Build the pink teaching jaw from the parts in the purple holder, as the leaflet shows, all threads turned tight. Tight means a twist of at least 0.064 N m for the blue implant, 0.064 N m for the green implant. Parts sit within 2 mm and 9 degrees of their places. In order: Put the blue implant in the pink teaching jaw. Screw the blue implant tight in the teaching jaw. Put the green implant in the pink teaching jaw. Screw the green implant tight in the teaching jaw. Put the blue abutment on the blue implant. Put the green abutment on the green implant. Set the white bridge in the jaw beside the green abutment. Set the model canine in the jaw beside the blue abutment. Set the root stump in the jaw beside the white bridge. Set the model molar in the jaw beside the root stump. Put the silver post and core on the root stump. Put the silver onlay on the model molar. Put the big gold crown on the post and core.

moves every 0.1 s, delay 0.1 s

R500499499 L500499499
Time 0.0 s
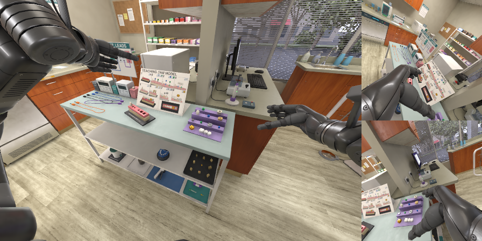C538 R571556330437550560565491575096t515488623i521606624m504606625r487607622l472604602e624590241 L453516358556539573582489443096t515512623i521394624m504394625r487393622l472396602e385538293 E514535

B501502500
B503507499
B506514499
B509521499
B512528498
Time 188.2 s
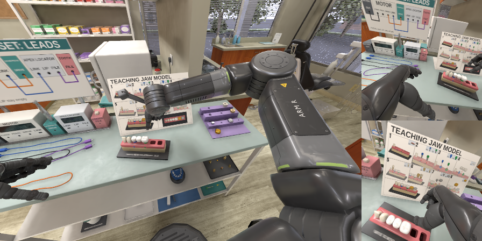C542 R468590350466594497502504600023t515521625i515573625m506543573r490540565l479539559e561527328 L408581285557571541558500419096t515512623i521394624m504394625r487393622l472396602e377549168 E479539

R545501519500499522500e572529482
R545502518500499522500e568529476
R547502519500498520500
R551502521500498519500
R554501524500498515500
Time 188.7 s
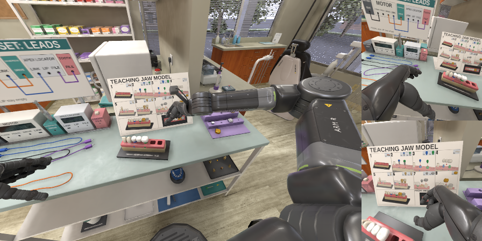C542 R488590359435576495498504600023t515521625i515573625m506543574r490540566l478539560e595540318 L408581285557571541558500419096t515512623i521394624m504394625r487393622l472396602e377549168 E479539

R556501525500497508500e538505467 Le500501500
R555500526501497503500e528497472 Le500501500
R555499526501497501500
R555499526501497500500
R556500527501497499500
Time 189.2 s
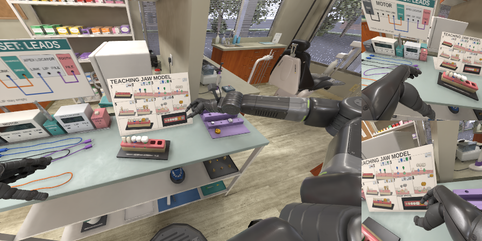C542 R513590370426566493493503600023t515521625i515573625m506543574r490540566l478539560e613544304 L408581285557571541558500419096t515512623i521394624m504394625r487393622l472396602e377549168 E479539

R555499526501496496500
R551499524501496490500
R548497522502496484500
R541497520503497481500
R538497519504497479500
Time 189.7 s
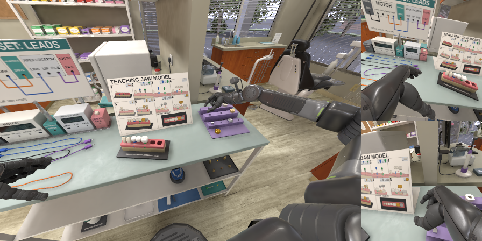C542 R540590382434574490488502599023t515521625i515573625m506543574r490540566l478539560e618547298 L408581285557571541558500419096t515512623i521394624m504394625r487393622l472396602e377549168 E479539

R536498518503497478500e494490506
R537498518504497478500e494490506
R537498518504498478500e493490508
R536499518504498478500e493491507
R536498518504498479500
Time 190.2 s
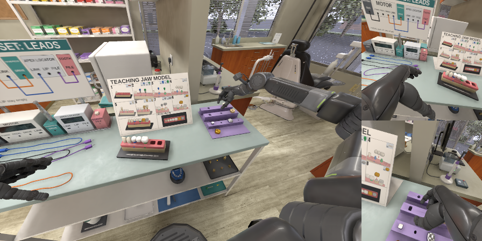C542 R559590391464593493483501599023t515521625i515573625m506543574r490540566l478539560e616543300 L408581285557571541558500419096t515512623i521394624m504394625r487393622l472396602e377549168 E479539

R536500518504498479500
R535502517504498481500
R532506516503498485500
R527513513502498491500
R520519509502499495500
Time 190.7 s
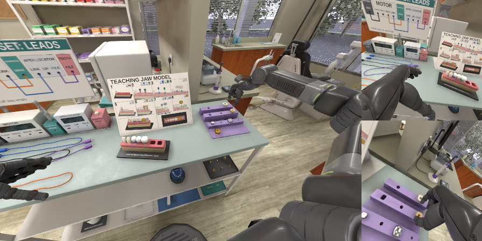C542 R578591400495600498480501598023t515521625i515573625m506543574r490540566l478539560e612541304 L408581285557571541558500419096t515512623i521394624m504394625r487393622l472396602e377549168 E479539

R514524506
R509525504
R504525502
R500519501
R499510500
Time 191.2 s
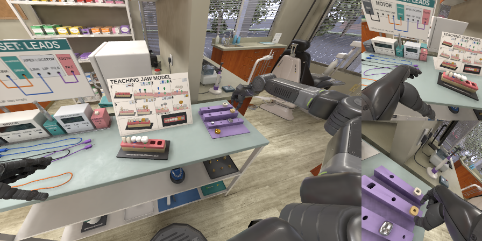C542 R585602403499600500479500598023t515521625i515573625m506543574r490540566l478539560e612544305 L408581285557571541558500419096t515512623i521394624m504394625r487393622l472396602e377549168 E479539

R499502500
R500500500500499500500
hold
hold
R499503500
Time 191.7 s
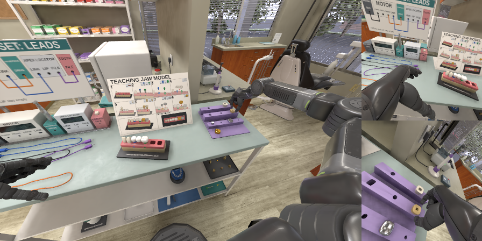C542 R585605403500600500478500598023t515521625i515573625m506543574r490540566l478539560e612545305 L408581285557571541558500419096t515512623i521394624m504394625r487393622l472396602e377549168 E479539

R499507500
R499510500
R499509501
R499506500
Re499497502
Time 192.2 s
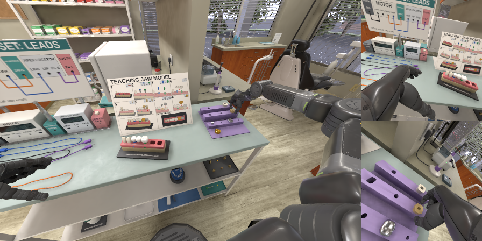C542 R585609403499600500478500598023t515521625i515573625m506543574r490540566l478539560e611546306 L408581285557571541558500419096t515512623i521394624m504394625r487393622l472396602e377549168 E479539

hold
hold
R500499500
Rt500504500i500498500
Rt500506500i500492500
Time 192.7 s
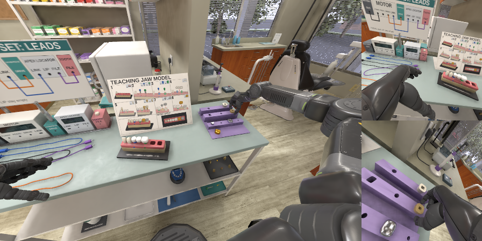C542 R585610403499600500478500598023t515521625i515573625m506543574r490540566l478539560e611546306 L408582285557571541558500419096t515512623i521394624m504394625r487393622l472396602e377549168 E479539

Ri500490500
Rt500505500i500495500
Rt500505500i500495500
Rt500503499i500497499
Rt501507498i501492498m500500498r500501498l501500498
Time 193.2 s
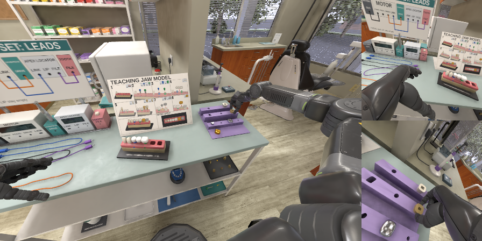C542 R585610403499600500478500598012t515528625i515566626m506543574r490540566l478539560e611546306 L408582285557571541558500419096t515512623i521394624m504394625r487393622l472396602e377549168 E479539

Rt501512496i502487496m500500497r500500497
Rt501513496i502487496m500500497l501500497
Rt501513496i502486496m500500497r500500497l501500497
Rm500500497r500500497
Rm500500497r500500497l500500498
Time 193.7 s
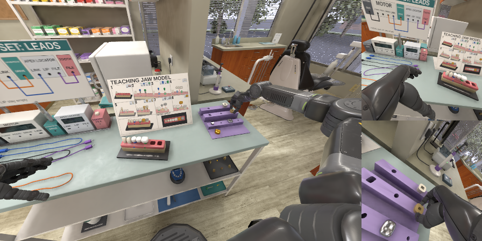C542 R585610403499600500478500598010t515530624i515564625m506544570r490540562l479539556e611546306 L408582285557571541558500419096t515512623i521394624m504394625r487393622l472396602e377549168 E479539

Rm500500497r500500497l500500498
hold
Rm500500497r500501497l500501498
hold
R498499500m500500497l500501498
Rm500501498r499501498
hold
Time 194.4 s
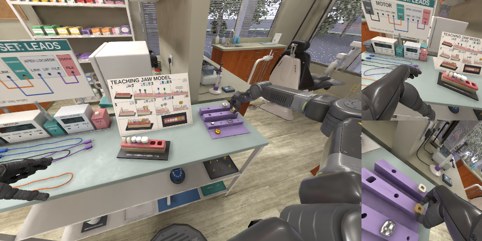C542 R585610403499600500478500598010t515530624i515564625m506544565r491541558l479540552e611546306 L408582285557571541558500419096t515512623i521394624m504394625r487393622l472396602e377549168 E479539

hold
R499487500m500501499r500502499l500501499
R499474499
R498460499
R495454497
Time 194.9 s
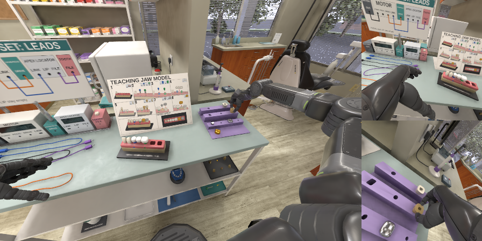C542 R584605403499600500478500598011t515529624i515564625m506545563r490543556l478541551e611545305 L408582285557571541558500419096t515512623i521394624m504394625r487393622l472396602e377549168 E479539

R486451493500501501500
R476455486499501503500
R464467479498502508500e505490492
R456480474497503513500
R451492471496504517500
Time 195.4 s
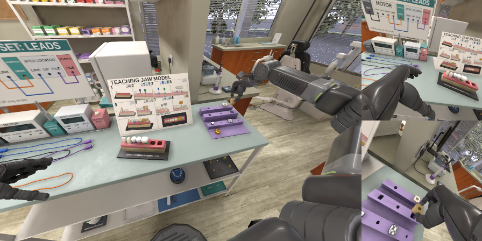C542 R576585398495600500480499598011t515529624i515564625m506545563r490543556l478541551e613540303 L408582285557571541558500419096t515512623i521394624m504394625r487393622l472396602e377549168 E479539

R448497470496504519500
R448500469496503520500
R448501469497503520500
R449500470497503519500
R449501470497504518500e503501495
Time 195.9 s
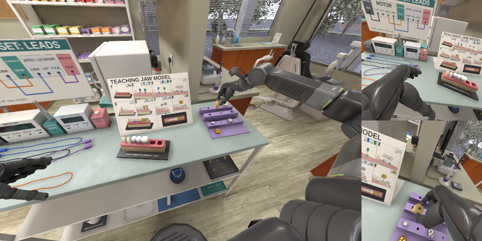C542 R551582383465594496486500599011t515529624i515564625m506545563r490543556l478541551e617542298 L408581285557571541558500419096t515512623i521394624m504394625r487393622l472396602e377549168 E479539

R448500470498504513500
R446500470499503508500
R445499469500503502500
R445500470500504497500
R444498469500504491500e465475532
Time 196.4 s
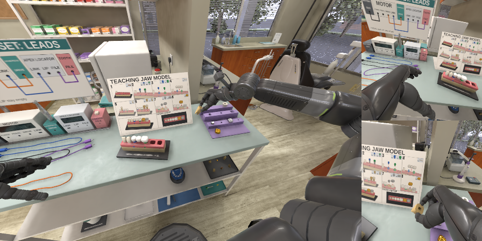C542 R525582369449586496492500600011t515529624i515564625m506545563r490543556l478541551e616541300 L408581285557571541558500419096t515512623i521394624m504394625r487393622l472396602e377549168 E479539

R444498470500504486500e452468538
R444498470500503482500e439461539
R442499470500503481500e424460538
R443498470500504481500e416459530
R443498470500504481500
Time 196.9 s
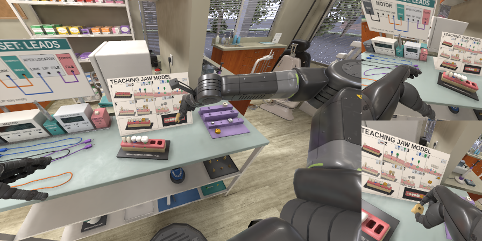C542 R499582354470595499498500600011t515529624i515564625m506545563r490543556l478541551e592525317 L408581285557571541558500419096t515512623i521394624m504394625r487393622l472396602e377549168 E479539

R446499471500503482500
R450502472500503484500
R460507477500502488500e432489500
R471513483500502493500
R483519490
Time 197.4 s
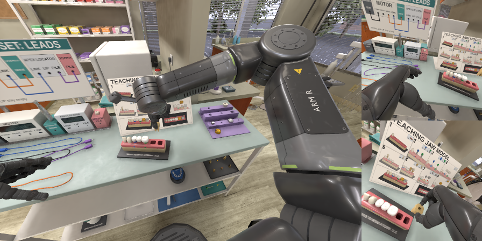C542 R475583340497600500504500600011t515529624i515564625m506545563r490543556l478541551e552514323 L408581285557571541558500419096t515512623i521394624m504394625r487393622l472396602e378549168 E479539

R489523494
R495524497
R498522498
R500514499
hold
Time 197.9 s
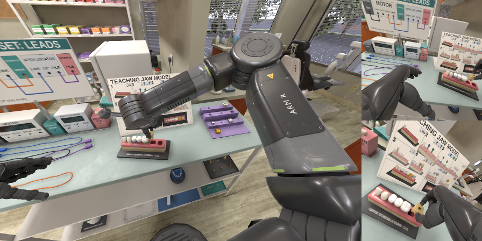C542 R469594337499600500505500600011t515529624i515564625m506545563r490543556l478541551e542518324 L408581285557571541558500419096t515512623i521394624m504394625r487393622l472396602e378549168 E479539

hold
hold
hold
R502500501500501500500
R503500501
hold
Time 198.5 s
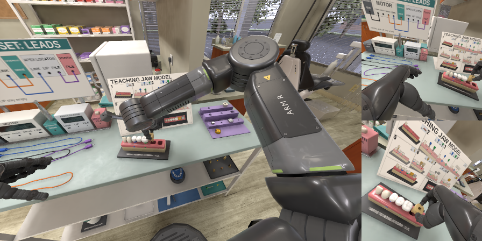C542 R469595337499600500505500600011t515529624i515564625m506545563r490543556l478541551e542519325 L408581285557571541558500419096t515512623i521394624m504394625r487393622l472396602e378549168 E479539

hold
hold
R502500501
R502500501501500500500
R503501500
R503502500502500501500
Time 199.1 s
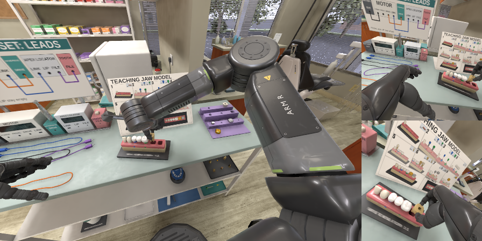C542 R470596337499600501506499600011t515529624i515564625m506545563r490543556l478541551e542519325 L408581285557571541558500419096t515512623i521394624m504394625r487393622l472396602e378549168 E479539

R502507500
R502513501e496504501
R501516500
R501516500
R500516500
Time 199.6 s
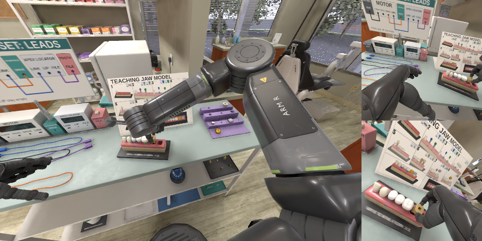C542 R470601337499600502506498600011t515529624i515564625m506545563r490543556l478541551e541520325 L408581285557571541558500419096t515512623i521394624m504394625r487393622l472396602e378549168 E479539

R501514500
R501509500
hold
hold
hold
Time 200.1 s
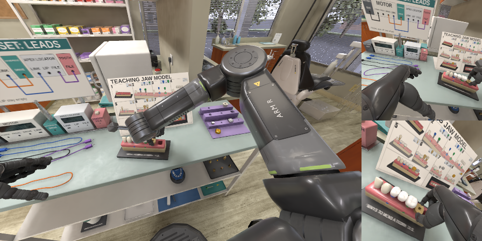C542 R470606337499600502506498600010t515530624i515564625m506545563r490543556l478541551e540524326 L408581285557571541558500419096t515512623i521394624m504394625r487393622l472396602e378549168 E479539

Rt500506499i501493498
Rt500499500i500499500
Ri500501500
Rt500498500i500501500
Rt500498500i500502500
Rt500497500i500502500
Rt500496500i500503500
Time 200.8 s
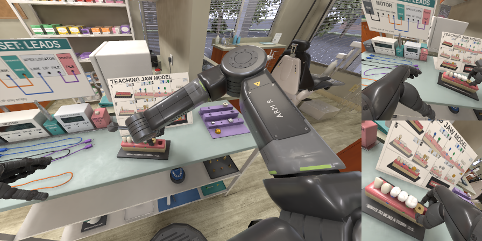C542 R470606337499600502506498600013t515528624i515567625m506545563r490543556l478541551e540524326 L408581285557571541558500419096t515512623i521394624m504394625r487393622l472396602e378549168 E479539

hold
Rt500499500i500503500
R501499501m500499504r500499502l500499502
R501492501t500499501m500499506r500498506l500498505
R501480501r500499505
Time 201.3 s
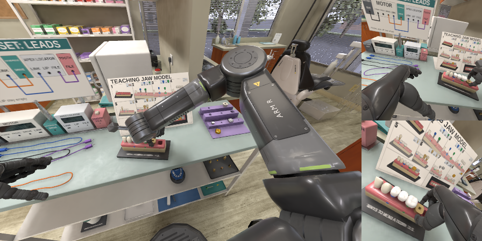C542 R470606337499600502506498600018t515525624i515570625m506545563r490543556l478541551e540524326 L408581285557571541558500419096t515512623i521394624m504394625r487393622l472396602e378549168 E479539

R507468504500499501500t500496500i500503500m500500506r500499503
R517461509m500501504r500498504l501499503e529477494
R531465518500498505500t500497500m500500502e548483495
R544477526500497510500m500500502l501499502e570495496
R554491531500496515500r500500502l500500502e587513495
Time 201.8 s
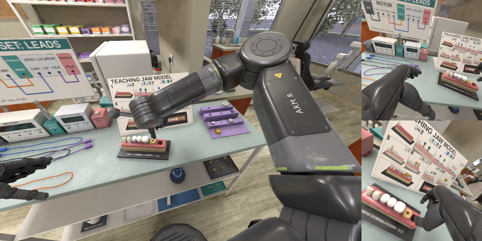C542 R476592341496600503504498600023t515521624i515573625m506545571r490540563l479538557e551517325 L408581285558571541558500419096t515512623i521394624m504394625r487393622l472396602e378549168 E479539

R558498534499496518500e595525488
R559500534499496520500m500500502e593532478
R558501533500496520500r500501501e586536469
R556500534500496519500e576536463
R556501535499496518500m500499501e562534461
